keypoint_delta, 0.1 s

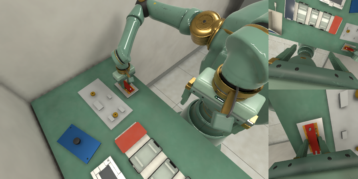R -76 617 465, 0 100 0, -76 0 -64, 35. L 166 331 145, 0 100 0, -69 0 72, 110. Base. Camera 657, -4 82 57, 100 5 0

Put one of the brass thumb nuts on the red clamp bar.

R500496500503500503495500496 L500500500 B500500500
